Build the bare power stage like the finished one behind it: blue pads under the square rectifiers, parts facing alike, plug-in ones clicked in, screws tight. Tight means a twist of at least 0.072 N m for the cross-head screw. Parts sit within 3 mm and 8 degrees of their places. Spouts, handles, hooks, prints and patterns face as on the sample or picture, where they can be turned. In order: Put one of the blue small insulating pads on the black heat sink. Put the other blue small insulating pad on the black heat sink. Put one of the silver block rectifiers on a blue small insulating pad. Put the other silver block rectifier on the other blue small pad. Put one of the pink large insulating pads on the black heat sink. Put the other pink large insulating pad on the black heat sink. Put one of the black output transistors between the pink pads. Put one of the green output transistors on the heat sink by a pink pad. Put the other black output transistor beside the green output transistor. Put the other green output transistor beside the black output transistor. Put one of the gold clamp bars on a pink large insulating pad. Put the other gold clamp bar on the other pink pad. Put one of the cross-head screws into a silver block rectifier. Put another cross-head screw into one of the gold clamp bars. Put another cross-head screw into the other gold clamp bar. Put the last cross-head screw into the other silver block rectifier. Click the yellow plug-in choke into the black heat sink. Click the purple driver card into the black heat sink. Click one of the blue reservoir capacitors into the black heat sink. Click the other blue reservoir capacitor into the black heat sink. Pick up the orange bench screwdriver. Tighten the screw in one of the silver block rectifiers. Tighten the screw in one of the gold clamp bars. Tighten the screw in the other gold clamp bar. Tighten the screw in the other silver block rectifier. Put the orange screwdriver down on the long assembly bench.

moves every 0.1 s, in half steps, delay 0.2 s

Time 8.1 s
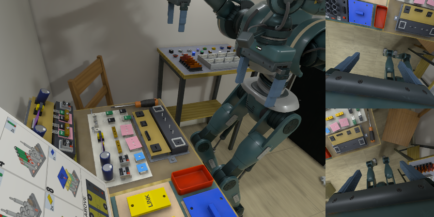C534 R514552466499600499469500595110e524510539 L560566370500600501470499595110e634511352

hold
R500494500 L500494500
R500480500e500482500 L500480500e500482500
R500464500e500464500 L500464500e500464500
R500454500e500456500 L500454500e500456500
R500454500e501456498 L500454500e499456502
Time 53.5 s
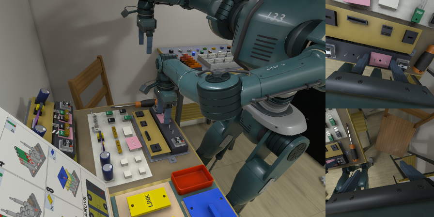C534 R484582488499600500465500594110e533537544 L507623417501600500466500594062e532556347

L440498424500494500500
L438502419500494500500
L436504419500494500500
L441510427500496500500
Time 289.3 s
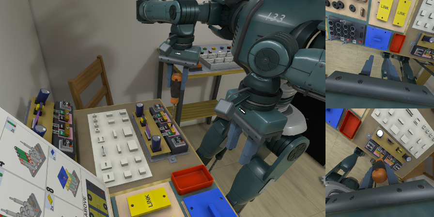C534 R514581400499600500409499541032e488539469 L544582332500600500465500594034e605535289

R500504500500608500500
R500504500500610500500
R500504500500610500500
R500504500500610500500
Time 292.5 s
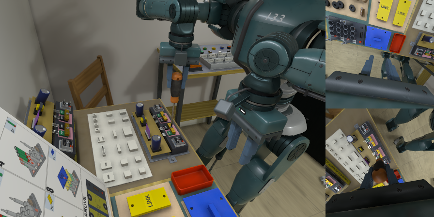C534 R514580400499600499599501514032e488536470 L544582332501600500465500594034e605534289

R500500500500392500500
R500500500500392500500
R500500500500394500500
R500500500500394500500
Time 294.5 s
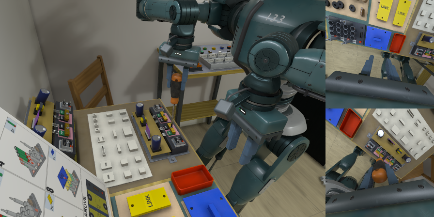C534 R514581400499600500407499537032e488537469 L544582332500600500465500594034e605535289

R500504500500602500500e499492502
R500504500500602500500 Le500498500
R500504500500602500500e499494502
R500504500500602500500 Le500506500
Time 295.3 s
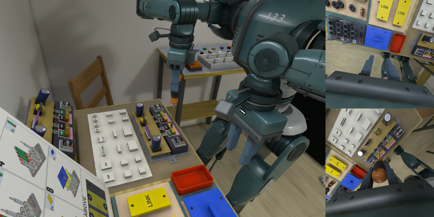C534 R514581400500600499535501594032e488535470 L544583332500600500465500594034e605535289

R498504499500600500500
R498504499500602500500
R500504500500604500500
R500504500500604500500
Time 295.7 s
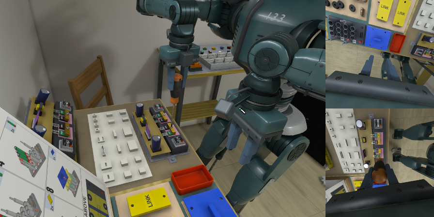C534 R514581400500600499590501543032e488532470 L544583332500600500465500594034e605534289

R500504500500600500500
R498504499500602500500
R497504501500602500500
R499504502500604500500
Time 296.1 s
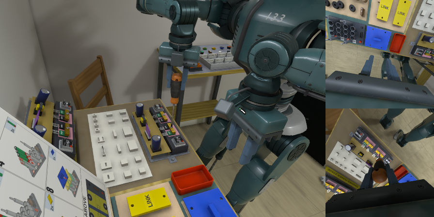C534 R514581400499600499595501468032e488531470 L544582332500600500465500594034e605534289

R500504500501604503500
R500504500502598501500
R497504501500560500500
R497504501500524500500
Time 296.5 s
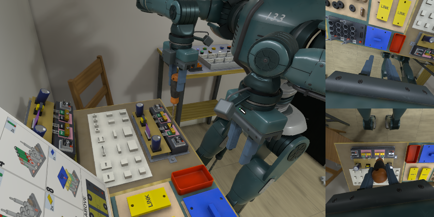C534 R514581400498600499546500411032e488529470 L544582332500600500465500594034e605534289

hold
hold
R500504500502544501500
R500504500500584500500
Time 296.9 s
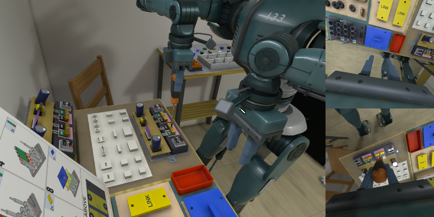C534 R514581400499600499521499402032e488529470 L544582332500600500465500594034e605534289

R499504502500600500500
R499504502500602500500
R500504500500604500500
R500504500502596501500
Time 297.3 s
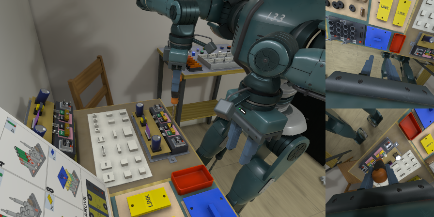C534 R514581400499600499474499403032e488528470 L544582332500600500465500594034e605534289

R500504500500562500500
R497504501500528500500
hold
hold
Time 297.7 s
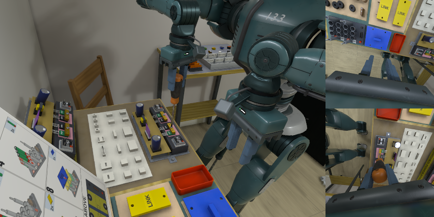C534 R514581400498600500424499436032e489526470 L544582332500600500465500594034e605534289

R500502500502492501500
R500500500502480501500
R500492500500476500500
R500482500500476500500
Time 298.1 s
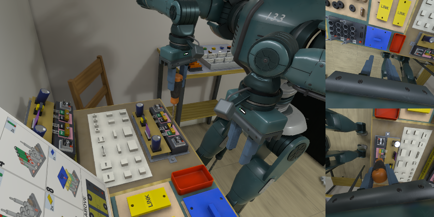C534 R514581400499600500423499436032e489526470 L544582332500600500465500594034e605534289

R502478492500472500500
R506482481500468500500
R512492468500466500500
R518498457500466500500
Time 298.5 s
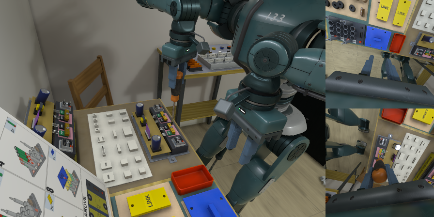C534 R514578399499600500437499422032e489526469 L544582332500600500465500594034e605534289

R520500452500466500500
R517500453500466500500
R513504464500466500500
R510506476498460499500
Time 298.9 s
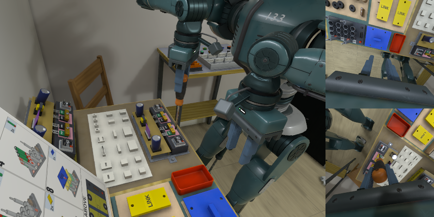C534 R517577391499600500459500409032e490526460 L544582332500600500465500594034e605534289

R504504489498436499500
R501500496500412500500
R500500500500400500500
R500500500500396500500
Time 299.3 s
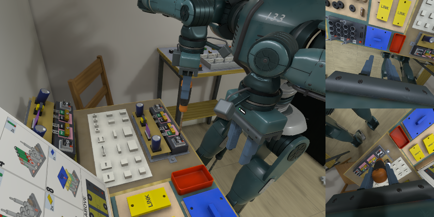C534 R519578385499600499494499400032e491527454 L544582332500600500465500594034e605534289

R500500500500396500500
R500500500500398500500
R500500500500398500500
R500500500500396500500
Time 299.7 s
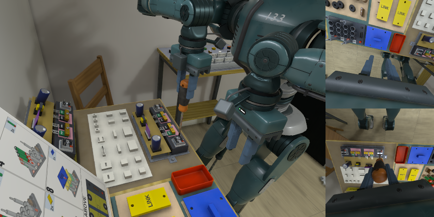C534 R519578385499600499566500425032e491529454 L544582332500600500465500594034e605534289

R502500501500396500500
R502500501500396500500
R500500500500396500500
R500500500500396500500
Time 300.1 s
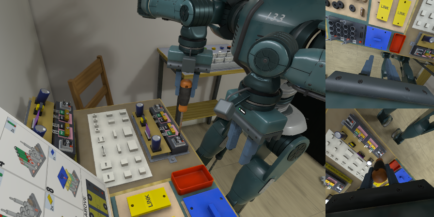C534 R519578385499600499600501493032e491531454 L544582332501600500465500594034e605534289

R500500500500396500500
R500500500500394500500
R500500500500398500500
R500500500500398500500
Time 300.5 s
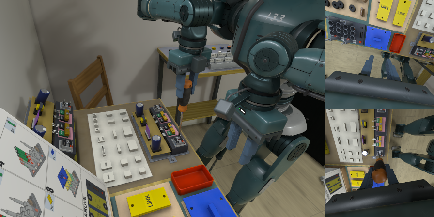C534 R519578385500600499575501566032e490533454 L544582332500600500465500594034e605534289

R500500500502398501500
R500500500502396501500
R502500501500394500500
R500500500500398500500
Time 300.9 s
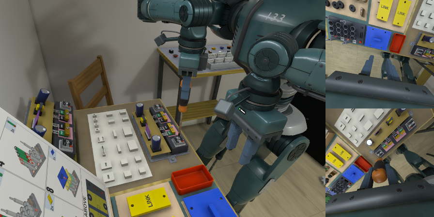C534 R519578385500600500507500600032e490535453 L544582332501600500465500594034e605534289

R499500502500396500500
R499500502500396500500
R500498500502396501500
R500498500502396501500
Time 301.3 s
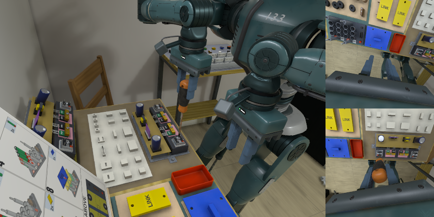C534 R519579385500600500434500575032e491536453 L544582332500600500465500594034e605534289

R500500500500396500500
R500500500500404500500
R500500500500440500500
R500500500500478500500
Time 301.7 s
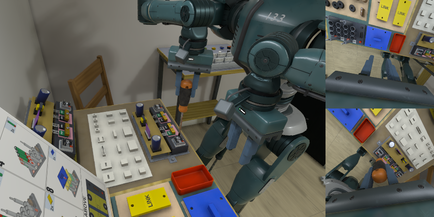C534 R519579385499600500400499506032e491537452 L544582332500600500465500594034e605534289

hold
hold
R500504500
R501508498
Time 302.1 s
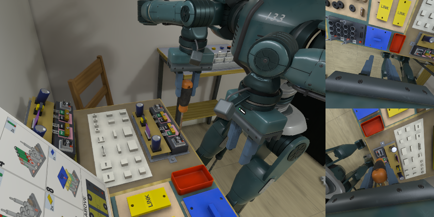C534 R519579385499600500402499479032e491537452 L544582332500600500465500594034e605534289

R500512500
R500512500501508498500
R500506500501546498500
R500506500500586500500
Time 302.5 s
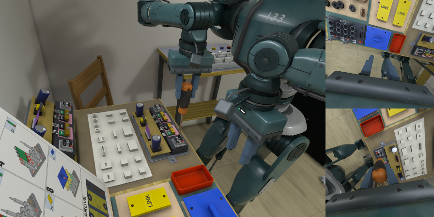C534 R519580385499600500402499479032e491538452 L544582332500600500465500594034e605534289

R500504500500604500500
R500504500500608500500
R500504500500610500500
R500504500500608500500
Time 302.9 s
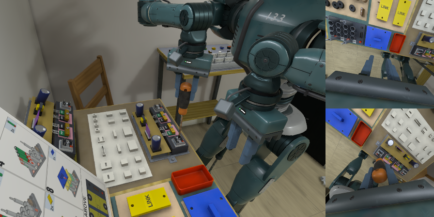C534 R519581385499600500409499541032e491538453 L544582332500600500465500594034e605534289

R500504500500610500500
R500504500500610500500
R500504500500610500500
R500504500500610500500
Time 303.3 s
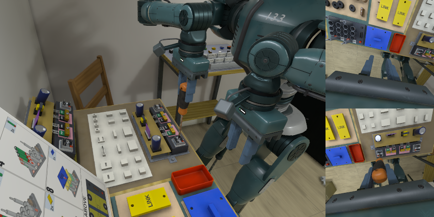C534 R519581385500600500467500595032e491537453 L544582332500600500465500594034e605534289

R500504500500610500500
R500504500500610500500
R500504500500610500500
R500504500500610500500
